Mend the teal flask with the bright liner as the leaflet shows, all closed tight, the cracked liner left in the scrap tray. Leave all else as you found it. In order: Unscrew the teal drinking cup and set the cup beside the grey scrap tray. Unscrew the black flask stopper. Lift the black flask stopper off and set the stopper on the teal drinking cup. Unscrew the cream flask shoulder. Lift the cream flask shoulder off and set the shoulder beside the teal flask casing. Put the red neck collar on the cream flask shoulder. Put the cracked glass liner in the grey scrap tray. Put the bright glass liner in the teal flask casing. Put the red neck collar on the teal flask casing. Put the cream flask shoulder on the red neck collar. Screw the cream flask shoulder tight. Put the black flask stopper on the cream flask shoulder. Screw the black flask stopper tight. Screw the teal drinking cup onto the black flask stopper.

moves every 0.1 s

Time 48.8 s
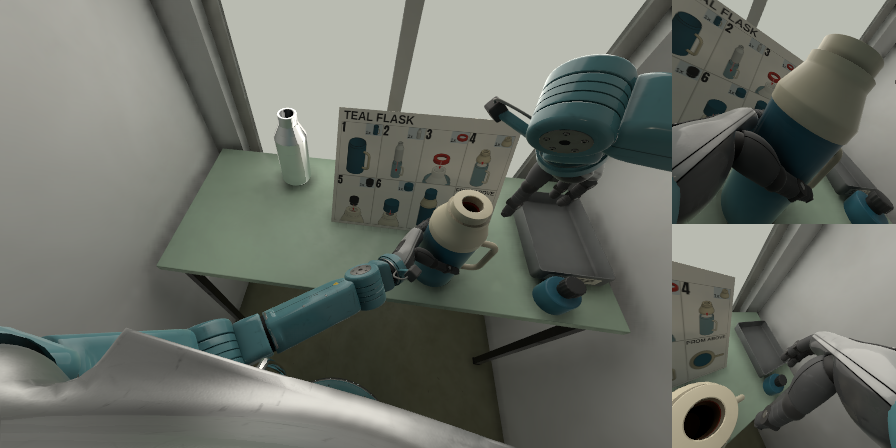C556 R578587321501600500596499528084t515497625i524596626m506596626e614531269 L562633323595531499498501400096t516500626i521384616m505386623e454609265

R448502517500509501500e451476539
R457510514500508500500e456483530
R468519510500507500500e463491522
R483523505e476496513
R495520502e491501505
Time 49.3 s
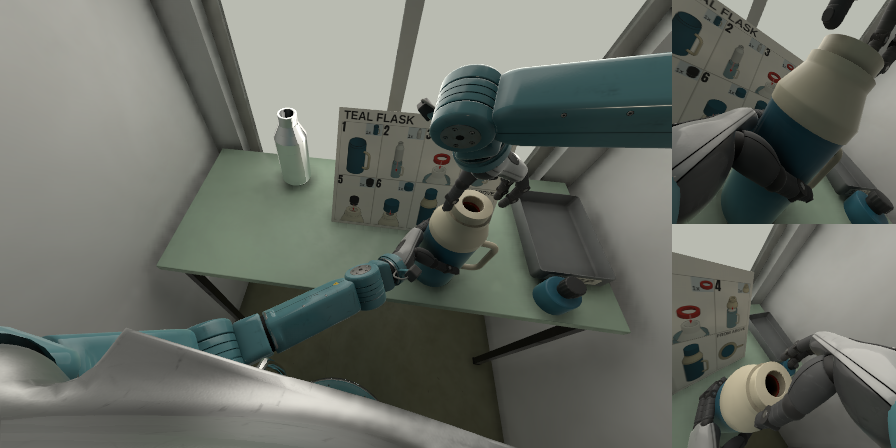C556 R561594326501600500599499517084t515497625i524596626m506596626e593523283 L562633323595531498498501400096t516500626i521384616m505386623e454609265

R501512501e499503501
R501504500
hold
R500500500
hold
Rt500505500i500497500m500495500
Rt500510500i500491500m500489500
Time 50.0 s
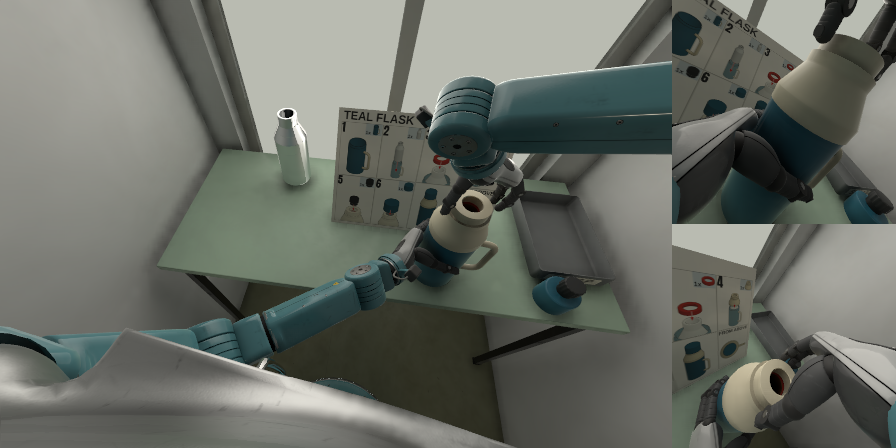C556 R561596326500600500598500517082t515499625i524595626m506595626e592524284 L562633323595531499498501400096t516500626i521384616m505386623e454609265

Rt500511500i500490500m500489500
Rt500510500i500491500m500488500
Rt500505500i500491500m500488500
Rt500497500i500490500m500500499
Rt500508500i500499500m500496499
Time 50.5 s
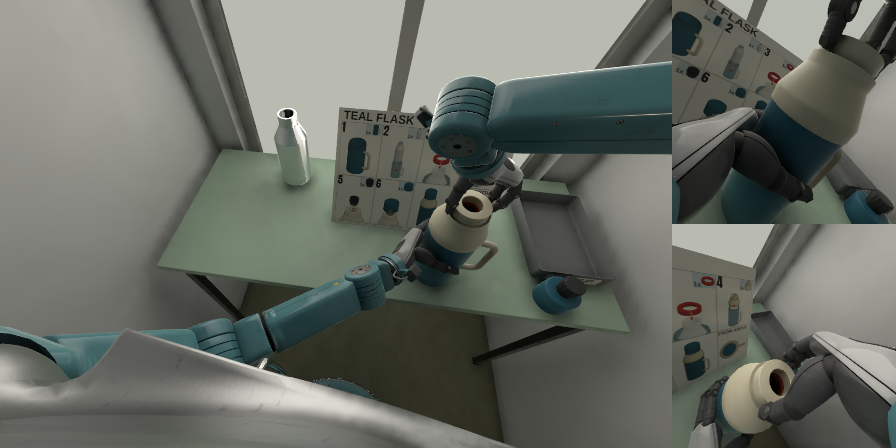C556 R561596326500600500598500517062t516506625i524583626m506582626e592524284 L562633323595531499498501400096t516500626i521384616m505386623e454609265

Rt501530496i499492499m500488497 Lt499451496
Rt503548488i498483497m500479494
Rt504550486i498478496m499476493
R501500500500493500500t504550484i498475495m499472492
R501500500500479500500
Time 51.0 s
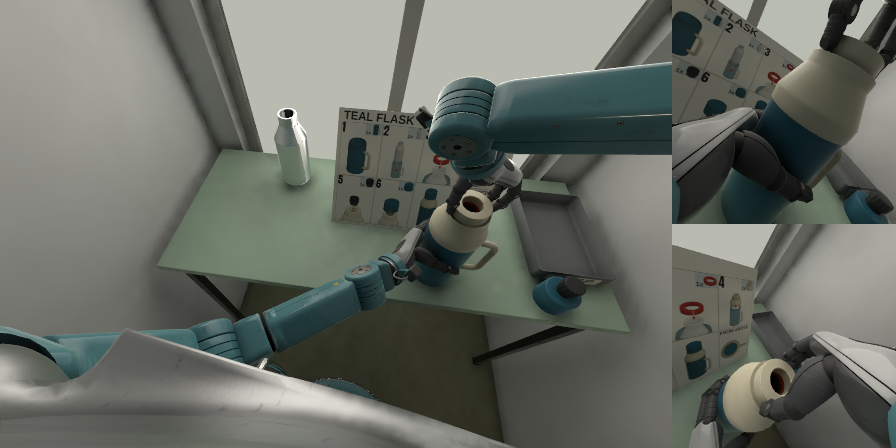C556 R561596326500600500598500521058t517510625i524583626m505582625e593524283 L562633323595531499498501400096t516500626i521384616m505386623e454609265

R501500500500465500500t502550484
R500500501500454500500m501474492e528489480
R499500501500447500500t496550483
R499500501500445500500e537494469
R500500500500446501500
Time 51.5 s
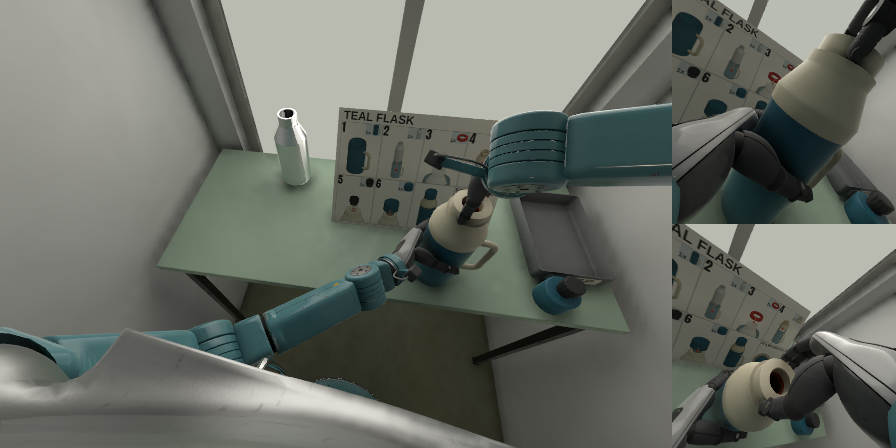C556 R561596326500600500552500585058t517509625i525582625m506582625e607520272 L562633323595531499499501400096t516500626i521384616m505386623e454609264

R500500499500446501500e532498465
R500500499500448500500
R500500499500452500500e516495477
R500501499499457501500e506486486
R501500499499464501500
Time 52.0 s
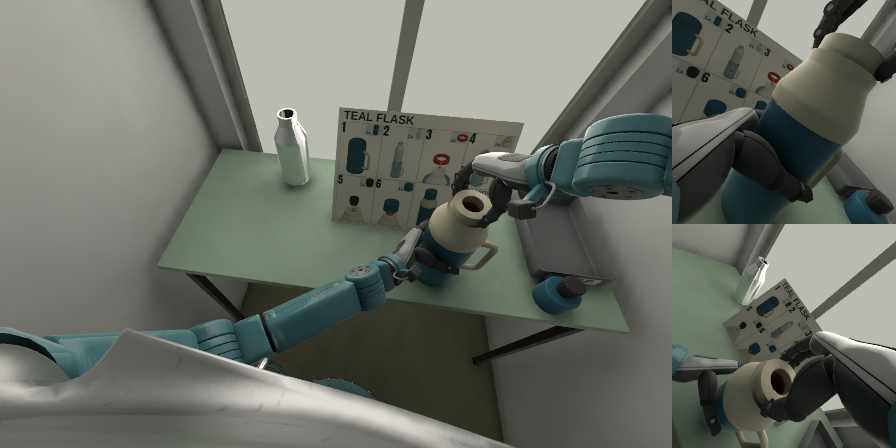C556 R561596326501600500465500594058t514510624i525583625m507583625e618517259 L562633323595531499498501400096t516500626i521384616m505386623e454609264

R501500500499470501500e500494497
R501500501499472500500e506514498
R500500501499472500500e510531498
R501500500499468500500e509541500
R501500500500463500500e503546506
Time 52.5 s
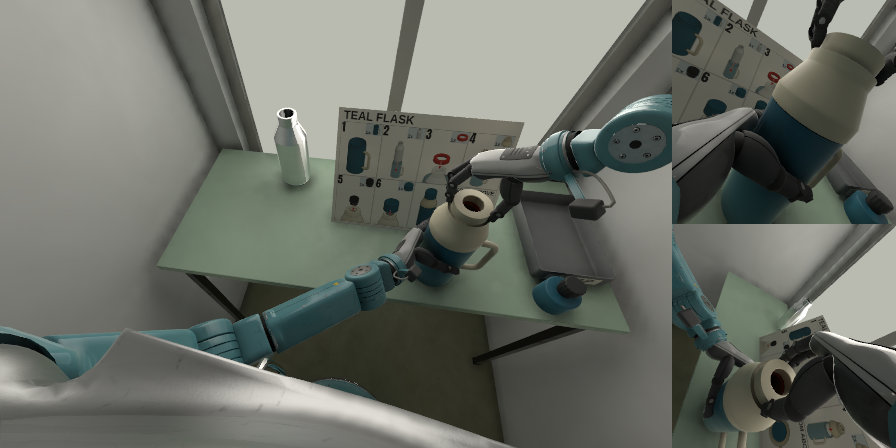C556 R561596326501600500421500562058t514510624i525583625m507583625e621526258 L562633323595531499498501400096t516500626i521384616m505386623e454609265

R501500500500459500500
R501500500500453500500
R500500501500448500500
R500500500500446499500t505550484
R500500500500446499500e461503538
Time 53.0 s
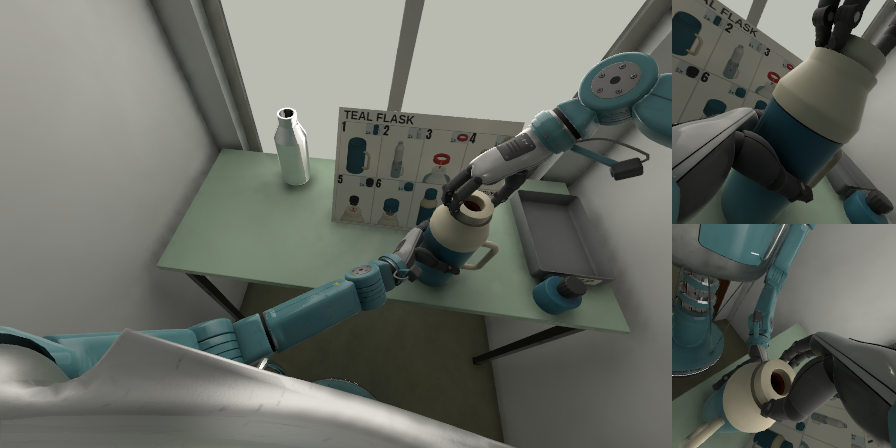C556 R561596326499600500402500481058t514510624i525583625m507583625e612540270 L562633323595531499498501400096t516500626i521384616m505386623e454609265

R500500500500446499500
R500500500500448499500e456495532
R500500500500455499500
R500499500500467499500
R501500500500483499500
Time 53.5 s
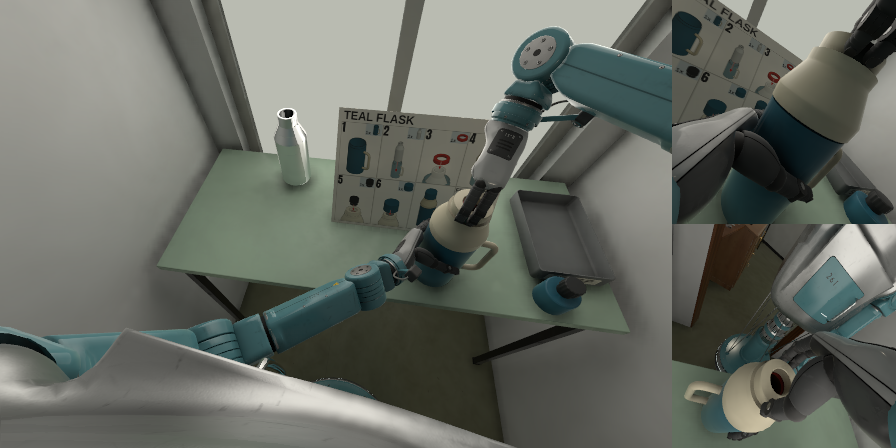C556 R561596326499600500448500414058t515510624i525582625m507582625e593539284 L562633323595531499498501400096t516500626i521384616m505386623e454609264

R501500500
hold
hold
Rt503532494i498485498m499483496
R501500500500501499500t500506500i500497500m500497500
R501500500500502499500t500499500i500501500m500501500
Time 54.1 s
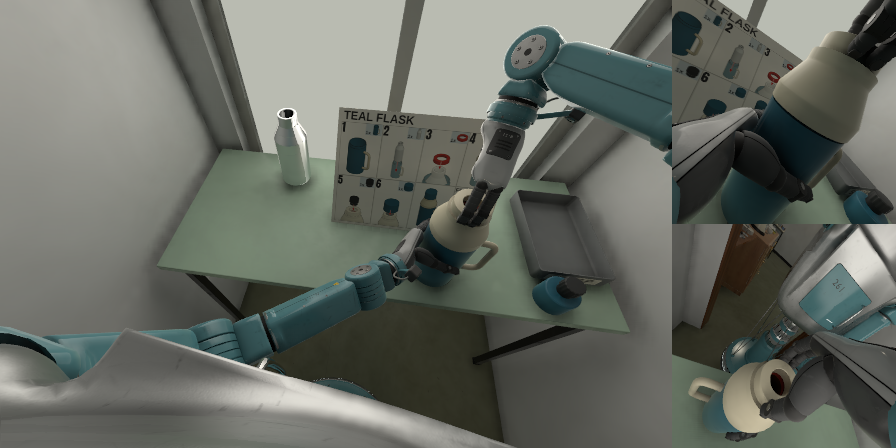C556 R561596326500600500452500412061t515508624i525583625m506583626e592539285 L562633323595531499498501400096t516500626i521384616m505386623e454609265

R501500500500502500500t500499500i500502500m500501500
R500500501500502500500t501499500i500502500m500502500
R500500501500504500500t501499500i500502500m500502500
R500500500500515500500t501493499i500506500m500507500
R500500500500528500500t500491500i499511500m500513500e523498487
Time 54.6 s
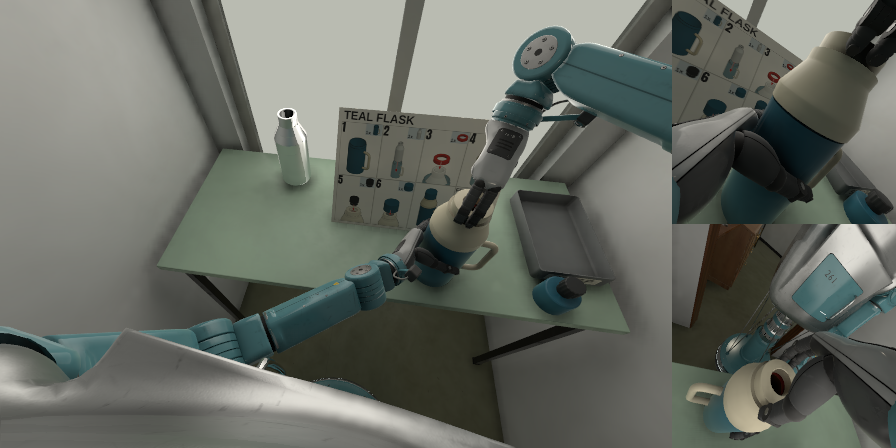C556 R561596326500600500438500421071t515503624i525589626m506589626e594539283 L562633323595530498498501400096t516500626i521384616m505386623e454609265

R501500500500541500500t500494500i499509500m500509500
R501500500500549500500t500499500i499503499m500502499e541497471
R500500500500553501500t500502500i499498500m500497500
R500500500501554501500t500502500i500497500m500497500e539493463
R500499500501554501500i500498500m500498500
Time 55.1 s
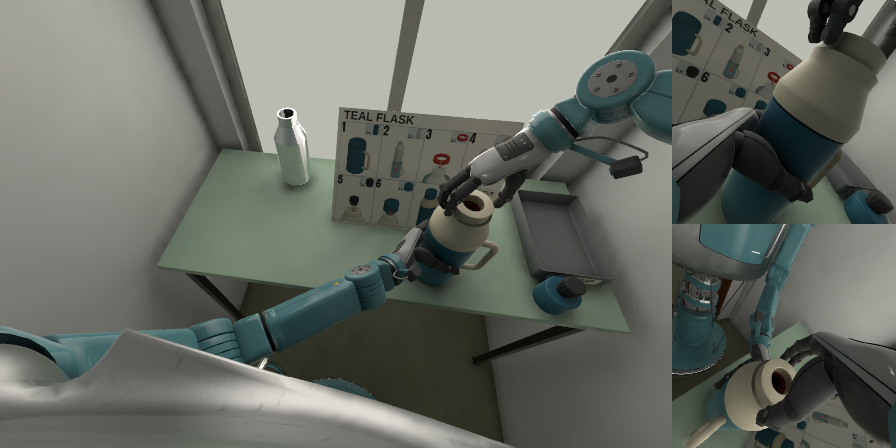C556 R561596326501600500400501500078t515500624i524593625m506593626e613537269 L562634323595531498498501400096t516500626i521384616m505386623e454609265

R500499500501552501500
R500500500501546501500e518482475
R500500501500540501500e509474484
R500500500500536501500
R500499499500534501500
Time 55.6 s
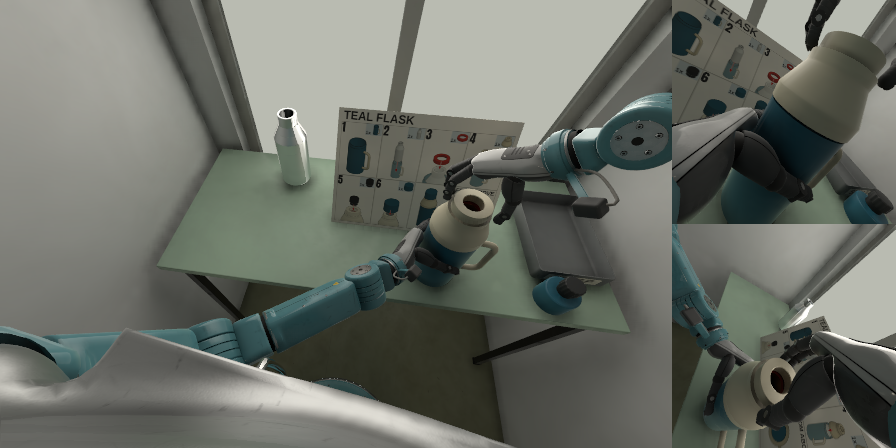C556 R561596326501600500428501570077t515501624i524592625m506593625e622526258 L562633323595531498498501400096t516500626i521384616m505386623e454609265

R499500499500533501500e502495495
R499500500500533500500e503511498
R500501501500538500500e502523502
R501499501501545500500
R501499502501551500500
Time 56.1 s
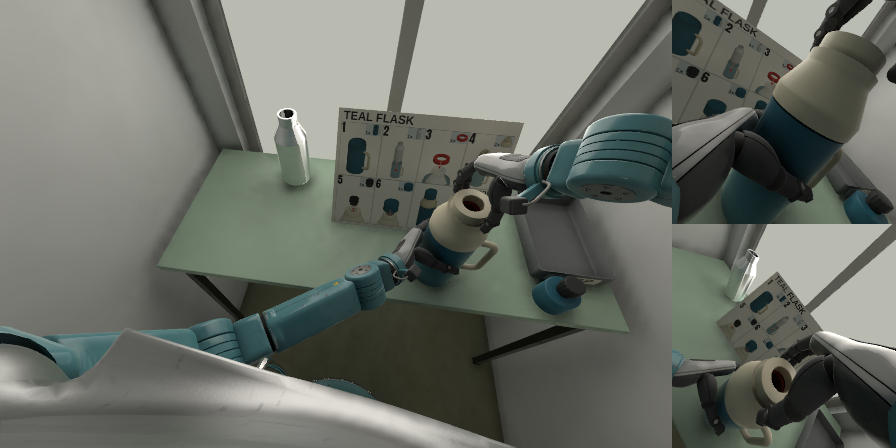C556 R561596326500600499491501600077t515501624i524592625m506593625e622530258 L562634323595531499498501400096t516500626i521384616m505386623e454609265

R500499502501553500500
R499500501500554500500
R499501500500554499500e464500539
R500501500499554499500e461497537
R500500501499554499500e461495532
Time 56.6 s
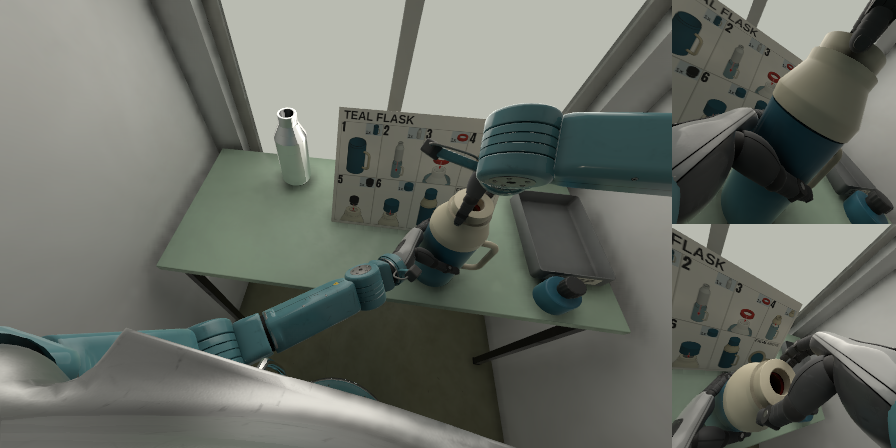C556 R561595326499600500577501564077t515501624i524592625m506593625e607532275 L562633323595531498498501400096t516500626i521384616m505386623e454609265

R500500500499549499500e462487526
R500500499499542499500e465480520
R500500500500528499500e476484512
R500500500500512499500
R500500500500503500500
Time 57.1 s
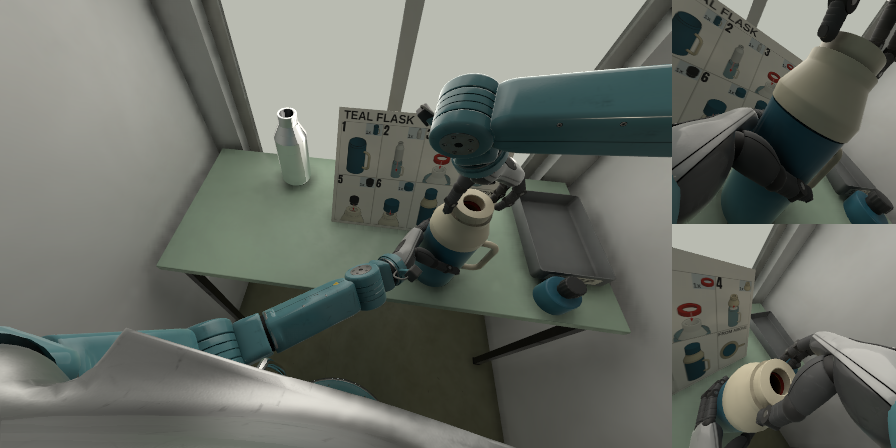C556 R561595326500600500599500517077t515501624i524592625m506593625e593526283 L562633323595531498498501400096t516500626i521384616m505386623e454609265

hold
hold
Rt500504500i500496500m500497500
Rt500510500i500490500m500491500
Rt500513500i500487500m500488500
Rt500511500i500494500m500489500
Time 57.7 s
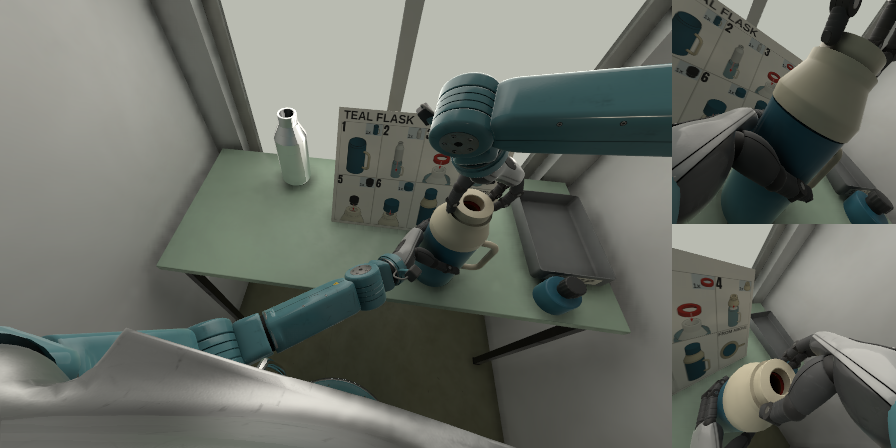C556 R561595326500600500599500517062t515507624i524584625m506584625e593526283 L562633323595531498498501400096t516500626i521384616m505386623e454609265

Rt500499500i499500500m500499500
Rt501520498i499490499m500492498
Rt503539493i498481498m500483496
Rt505551485i498474495m499477493
R500500500500497500500
R501500501499484500500t505550484i498472495m500475493
R501500501499470500500m500475493e516491489
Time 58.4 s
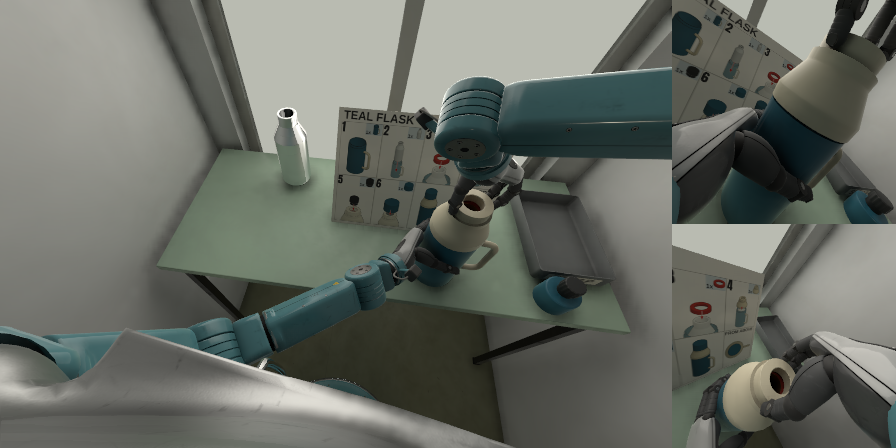C556 R561595326500600499595500532058t515510624i524583625m506583625e595525282 L562633323595531498498501400096t516500626i521384616m505386623e454609265

R501500501500458500500t504546487i498474496m500477494
R501500500500450500500t503540490i497479497m500481495
R500500500500447500500t503533494i498483498m500485497e537493470
R500500500500446500500t502526496i498486499m500488498
R500500500500446500500t501521497i499488499m500490498e534498465
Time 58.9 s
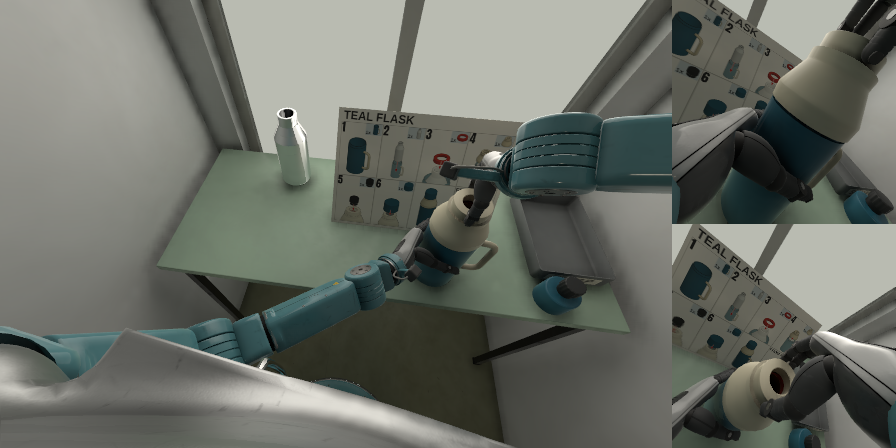C556 R561595326501600499533501594059t516509625i524584625m506583625e611522270 L562633323595531499498501400096t516500626i521384616m505386623e454609265

R500500500500447501500t500519498i499489499m500491498
R500500500500451501500t501524497i499486499m501488498e520497472
R500501499500455501500t502536493i498480497m500483496e510490482
R500500499499460501500t504549485i498473495m500476493 Le500501501
R500500499499466501500t504550484i498472495m500475493
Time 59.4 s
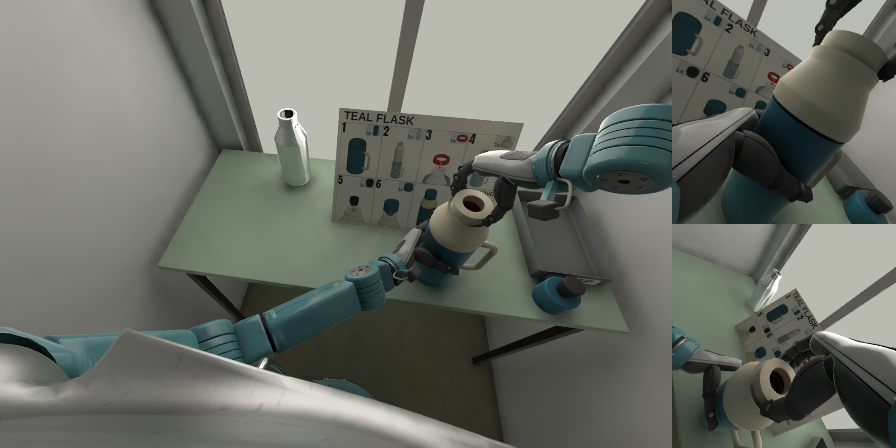C556 R561595326501600500453501588058t515510624i524583625m506583625e620518258 L562633323595530499498501400096t516500626i521384616m505386623e454609264

R500500501500470501500t504550484
R500500501500470500500t504547486e505520499
R500500500500468500500t503543488i497476496m500478494
R500500500499464500500t503537492i497479497m500481496
R500500500500461500500t502529495i498483498m500485497
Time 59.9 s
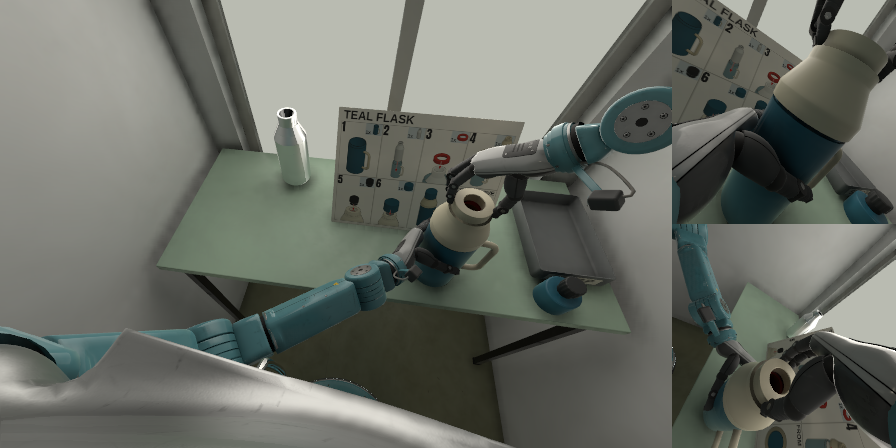C556 R561595326501600499412501547059t515510625i524583625m506583625e621527259 L562633323595531499498501400096t515500626i521384616m505386623e454609264

R500500500500455500500t502524497i498486499m500488498e486520522
R500500500500450500500t501521497i498487499m500489498
R500500500500447500500
R500500499500446500500t502529495i498483498m500485497e464508536
R500500499500445500500t503543489i498476496m500479495
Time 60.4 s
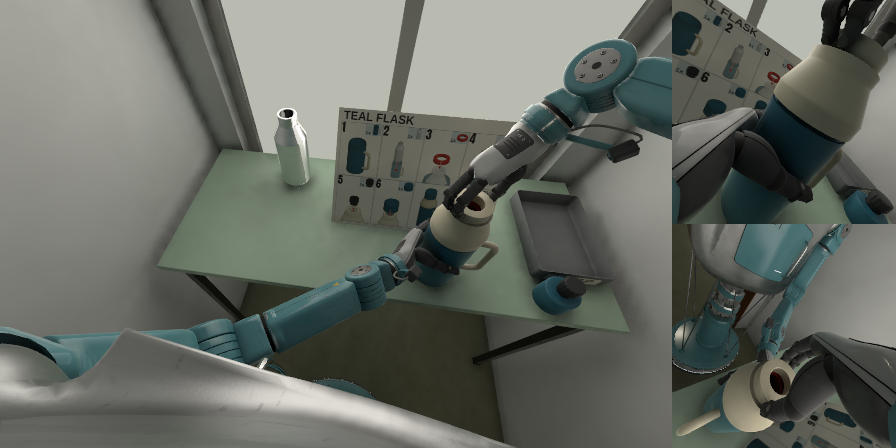C556 R561595326500600500409500458059t515509624i524583625m506583625e609536274 L562633323595531499498501400096t515500626i521384616m505386623e454609264

R500500500500447500500t505550485i498472495m500475493
R500500500500453499500t505551483i498471494e461500525
R501500500500463499500t505550484i497472494
R501500500500478499500t504547486i497474495m500477494
Rt503541489i497477496m500480494
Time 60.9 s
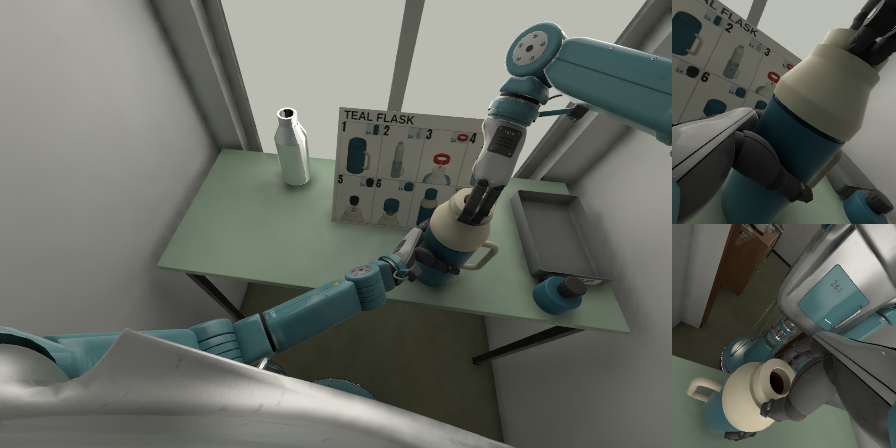C556 R561595326499600500453500412058t515510625i524583625m506582625e592537285 L562633323595531499498501400096t516500626i521384616m505386623e454609264

Rt503535493i498481497m500483496
R501500500t502527495i498485498m500487497
R501500500t502523497i499487499m500489498
Rt501512499i499493499m500494499
R501500500500501500500t500501500i500499500m500499500
R501500500500502500500t500499500i500501500m500501500
R501500500500503500500i500502500m500501500
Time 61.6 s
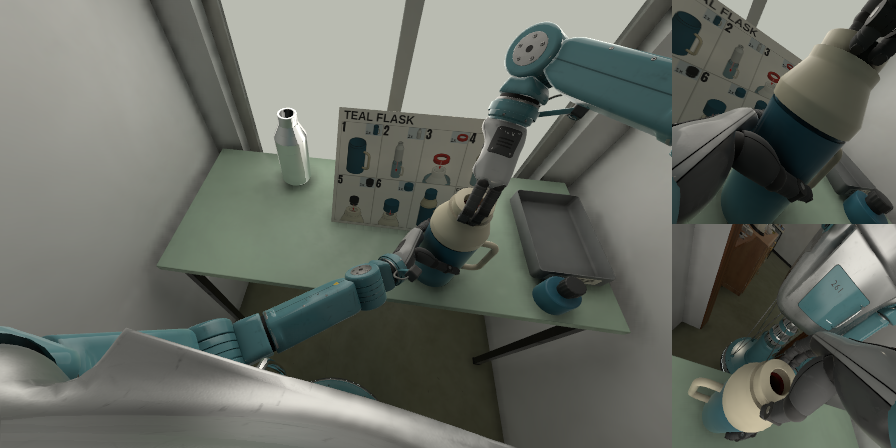C556 R561595326500600500452500413062t514507624i524584625m506584626e592537285 L562633323595531498498501400096t515500626i521384616m505386623e454609265

R501500500500510500500t501499500i500502500m500502500
R501500500500522500500t501498500i500502500m500502500
R500500500500535500500t501492500i500507500m501508500e528498484
R500500500500546500500i500510500m501511500
R500500500500552500500t500496500i500507500m501508500e542495468
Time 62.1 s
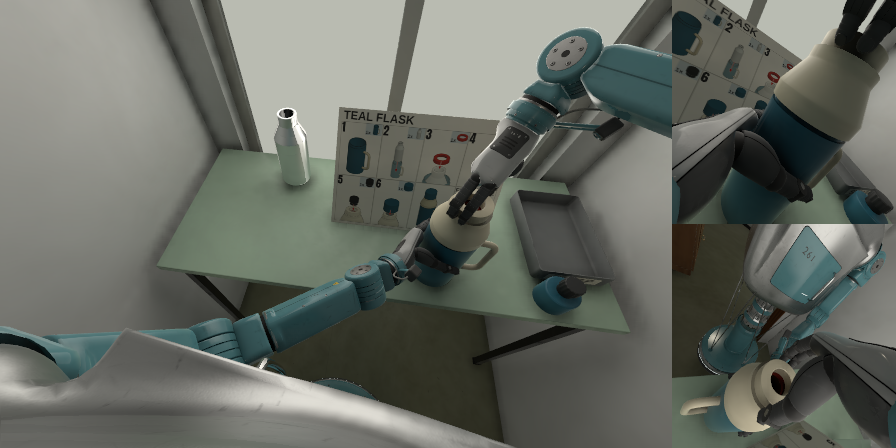C556 R561595326501600500417501445077t515500624i524592626m506592626e603537278 L562633323595531498498501400096t516500626i521384616m505386623e454609265

R500500500500553501500i500501500m500501500
R500499500500553501500t500501500i500498500m500497500e536490463
R500500500501554501500t500501500
R500499500501550501500e522480470
R500499500501543501500
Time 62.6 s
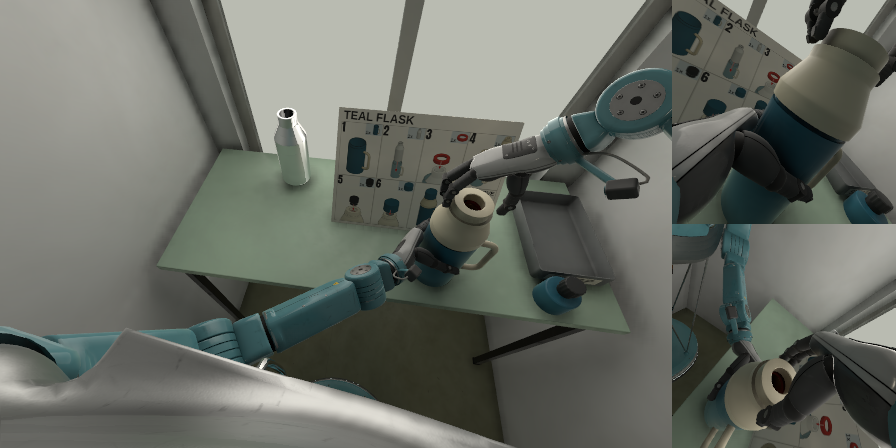C556 R561595326501600500407501536078t515500624i524593625m507593626e620530261 L562633323595531498498501400096t516500626i521384616m505386623e454609265

R500500501500538500500e503469489
R499500500500534500500
R499500499500531501500e496476497
R499500499500530501500e500495498
R500500500500531500500t500501500e505512499
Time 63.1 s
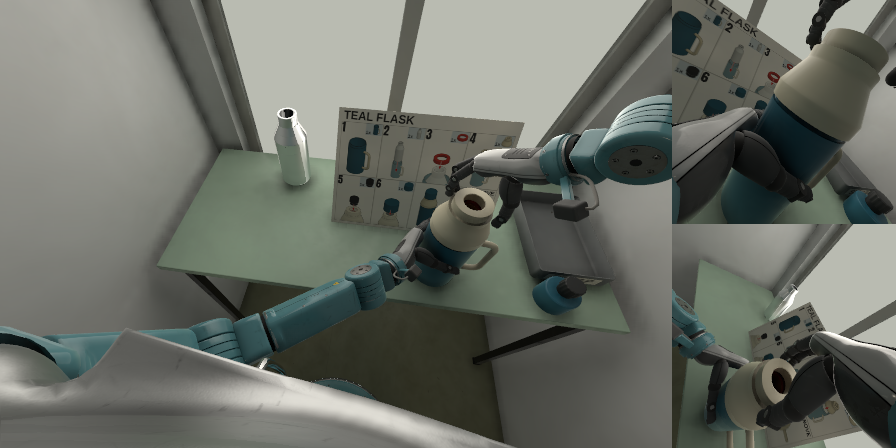C556 R561595326500600499445501583078t515500624i524593625m507592626e620519257 L562633323595531498498501400096t516500626i521384616m505386623e454609265

R500500501500537500500e504523502
R501500501500544500500
R501499502501550500500
R500498502501553500500e477501530
R499500501501554500500
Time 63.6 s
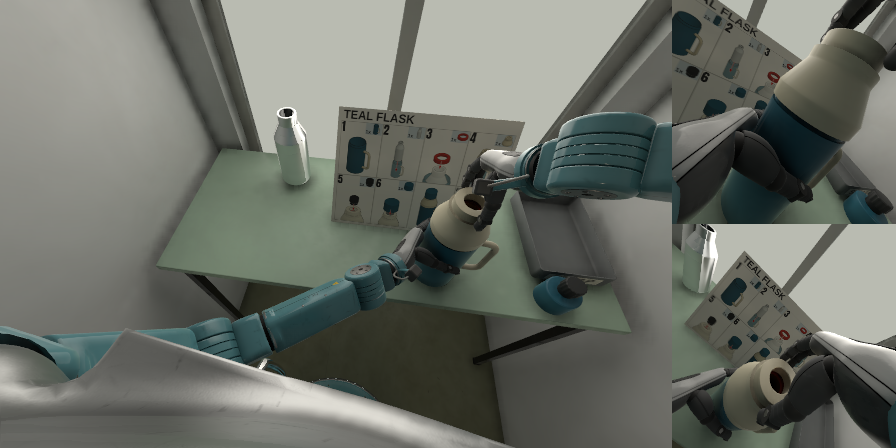C556 R561594326499600499522501598077t515501624i524593625m507592626e616525264 L562633323595531498498501400096t515500626i521384616m505386623e453609265

R500501501500554499500e464500537
R500501500499554499500e460496535
R500500500499553499500
R500500500499548499500e467505524
R499501499499540499500e471499518
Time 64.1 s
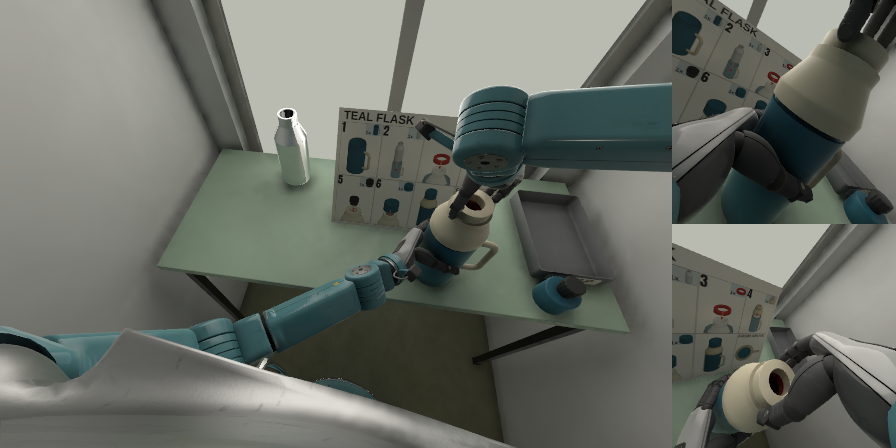C556 R561595326499600500592501540077t515501624i524593625m507592626e598526280 L562633323595530498498501400096t516500626i521384616m505386623e454609265

R499501500499526499500e479493511
R500500500500511499500
R501500500500503500500
R500500500
hold
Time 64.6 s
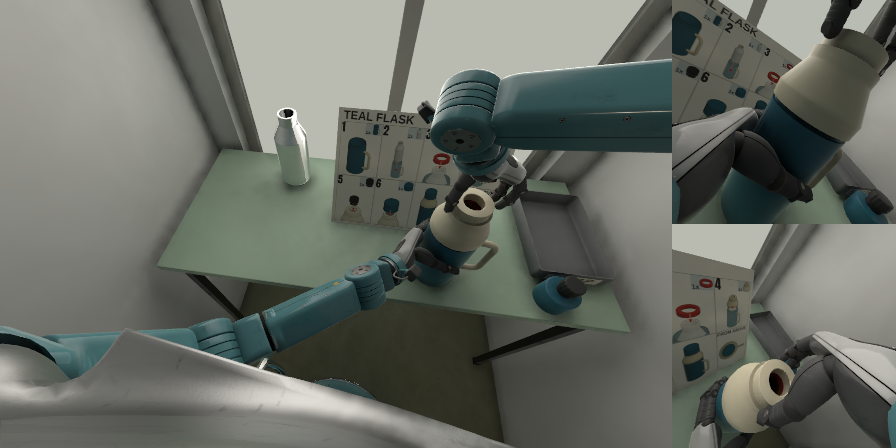C556 R561595326500600500599500517077t515501624i524593625m507592626e593525283 L562633323595531498498501400096t516500626i521384616m505386623e454609265

Rt500504500i500496500m500497500
Rt500510500i500491500m500491500
Rt500513500i500488500m500488500
Rt500503500i500499500m500496500
Rt501514500i499496500m500496499
Rt502533495i498487499m499487497
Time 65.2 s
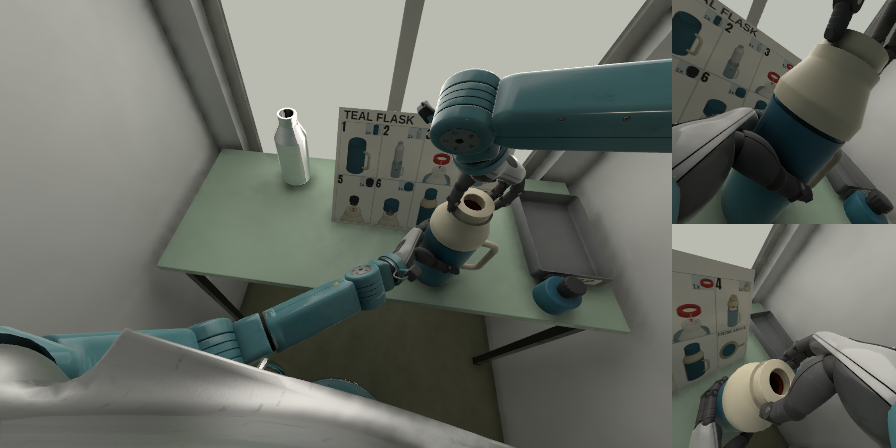C556 R561595326500600500599500517062t515508624i524585626m507585626e593525283 L562633323595531498498501400096t516500626i521384616m505386623e454609265

Rt504549486i498477497m499478494
Ri498477497
R501500500500496500500t505549483i498473495m500474492
R501500501500483500500m500474493
R502500501500468500500t504547485i498474496m500475494
